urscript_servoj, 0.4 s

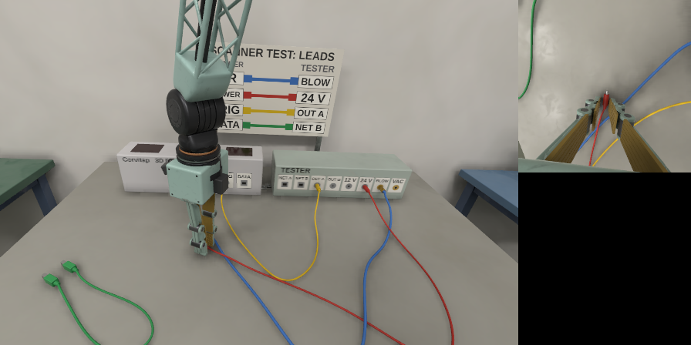R joints 49 48 109 0 23 -28, 512 -560 26, 0 0 -100, -38 -93 0, 22. Torso joints 145. Camera 411 -67 507, -5 -87 -49, -100 3 5
servoj([0.8612, 0.8303, 1.9051, 0.0054, 0.4026, -0.4817])
rq_move(222)
set_torso([0.145])

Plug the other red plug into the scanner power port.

servoj([0.8609, 0.8311, 1.9027, 0.0031, 0.4069, -0.4794])
rq_move(254)
